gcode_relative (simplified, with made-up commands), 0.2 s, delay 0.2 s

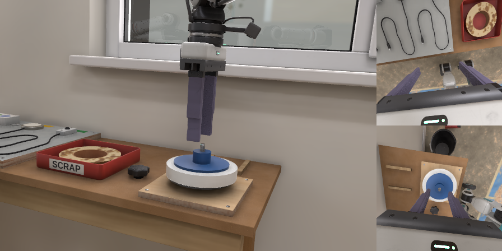R 466 -309 119, 0 0 -100, -100 0 0, 58. L 341 185 181, 0 0 -100, 0 -100 0, 128. Base. Camera -161 -528 253, 92 36 -18, 37 -93 6

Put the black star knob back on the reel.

T1 G91 G1 X1.4 Y46.1 Z-3.8
